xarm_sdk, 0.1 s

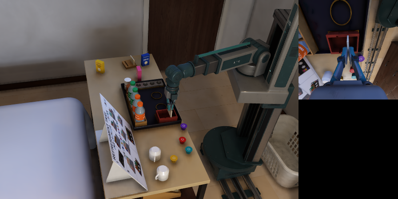R 543 290 96, 0 0 -100, -97 -24 0, 4. Base. Camera 703 1532 1225, -3 -75 -66, -100 0 4
arm.set_servo_cartesian([542.9, 290.5, 95.9, -180.0, -0.2, -76.3])
arm.set_gripper_position(35)
base.move(0.0, 0.0, 0.0)

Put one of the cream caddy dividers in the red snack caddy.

arm.set_servo_cartesian([542.9, 290.5, 85.9, -180.0, -0.2, -76.3])
arm.set_gripper_position(4)
